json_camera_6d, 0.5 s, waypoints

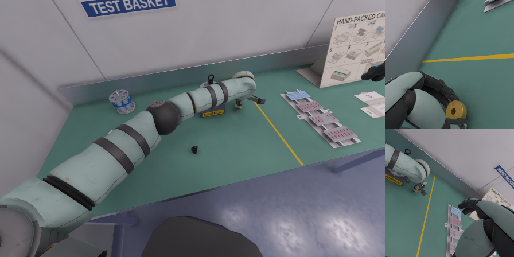R 266 -21 171, 6 60 80, 25 -78 57, 81, tips 13 -31 89, 18 110 90, 3 110 91. L 220 -109 622, 6 60 80, -32 77 -55, 24, tips 13 -19 104, 20 -56 105, 5 -57 105. Base. Camera 463, -6 -60 -80
{"right": {"position": [0.266, -0.021, 0.171], "rotation": [-0.968, -0.161, 0.194, 0.246, -0.781, 0.574], "gripper": 0.081, "thumb": [0.013, -0.031, 0.089], "index": [0.018, 0.110, 0.090], "middle": [0.003, 0.110, 0.091]}, "left": {"position": [0.220, -0.109, 0.622], "rotation": [0.945, 0.223, -0.237, -0.320, 0.768, -0.554], "gripper": 0.024, "thumb": [0.013, -0.019, 0.104], "index": [0.020, -0.056, 0.105], "middle": [0.005, -0.057, 0.105]}, "base": [0.000, 0.000, 0.000]}

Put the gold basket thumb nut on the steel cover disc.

{"right": {"position": [0.266, -0.021, 0.171], "rotation": [-0.967, -0.160, 0.196, 0.246, -0.781, 0.574], "gripper": 0.081, "thumb": [0.012, -0.031, 0.089], "index": [0.018, 0.111, 0.090], "middle": [0.003, 0.110, 0.090]}, "left": {"position": [0.184, -0.164, 0.552], "rotation": [0.972, 0.149, -0.182, -0.228, 0.787, -0.574], "gripper": 0.009, "thumb": [0.014, -0.032, 0.101], "index": [0.019, -0.050, 0.104], "middle": [0.005, -0.051, 0.103]}, "base": [0.000, 0.000, 0.000]}
